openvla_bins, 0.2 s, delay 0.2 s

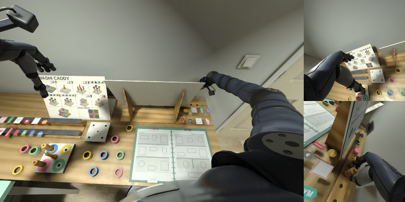R 249 -13 839, 0 62 79, -100 -7 5, 20, tips 15 29 125, 24 65 125, 7 64 126, -10 40 66, -21 39 59. L -307 -64 348, 0 62 79, 34 74 -58, 96, tips 15 12 123, 21 -106 124, 4 -106 125, -13 -107 122, -28 -104 102. Base. Head -20 52. Camera 731, 0 -61 -79

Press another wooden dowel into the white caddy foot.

128 128 128 128 128 128 6 128 128 128 128 126 128 128 127 128 128 128 126 129 129 127 128 128 128 128 128 128 255 128 128 128 128 128 128 128 128 128 128 128 128 128 128 128 128 128 128 128 128
